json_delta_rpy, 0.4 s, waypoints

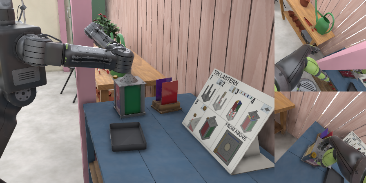R 488 -95 1028, 1 0 -100, 91 -41 1, 35, tips 15 22 124, 24 71 125, 6 72 125, -10 40 66, -22 39 60. L 328 325 1131, 31 -83 -46, -79 -49 37, 96, tips 15 12 123, 21 -106 124, 4 -106 125, -13 -107 122, -28 -104 102. Base. Camera -404 -1237 1427, 63 69 -34, 74 -67 0

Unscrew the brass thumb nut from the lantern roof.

{"right": {"position": {"x": -0.1, "y": 1.8, "z": -37.9}, "rotation": {"roll": 0.0, "pitch": 0.2, "yaw": 0.0}, "grip": 0.37, "thumb": {"thumb_x": 0.1, "thumb_y": -0.6, "thumb_z": 0.1}, "index": {"index_x": 0.0, "index_y": 0.4, "index_z": 0.1}, "middle": {"middle_x": 0.0, "middle_y": 0.4, "middle_z": 0.0}, "ring": {"ring_x": -0.1, "ring_y": 0.1, "ring_z": -0.6}, "little": {"little_x": 0.2, "little_y": 0.0, "little_z": 0.2}}, "left": {"position": {"x": -0.2, "y": -0.3, "z": 0.1}, "rotation": {"roll": 0.1, "pitch": -0.1, "yaw": 0.0}}, "base": {"forward": -0.1, "left": 0.0, "turn_left": 0.0}}
